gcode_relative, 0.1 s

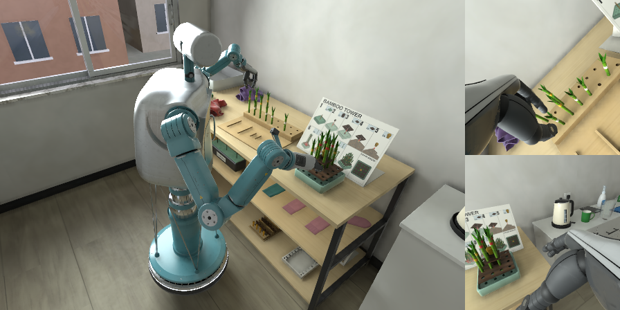R 494 -239 270, 12 69 -71, 99 -16 0, 96, tips 15 -12 123, 21 106 124, 4 106 125. L 324 498 267, 0 0 -100, -82 -57 0, 12, tips 15 -27 124, 15 -67 125, 6 -43 74. Base. Camera 264 -1070 879, -1 82 -57, 100 3 2

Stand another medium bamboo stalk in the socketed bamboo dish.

T2 G91 G1 X0.0 Y0.0 Z0.0 A0.0 B0.0 C0.0 S12.7
M100 (base) -3.2 5.2 3.1
